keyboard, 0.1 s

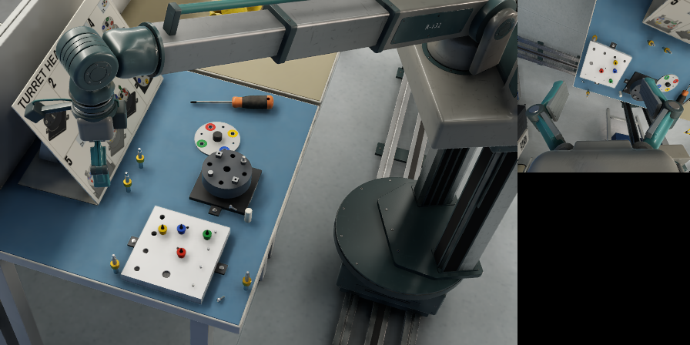R -197 953 783, 0 100 0, -12 0 99, 96. Camera 2065, 5 78 63, 100 -7 0

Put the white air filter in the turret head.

> d2 f2
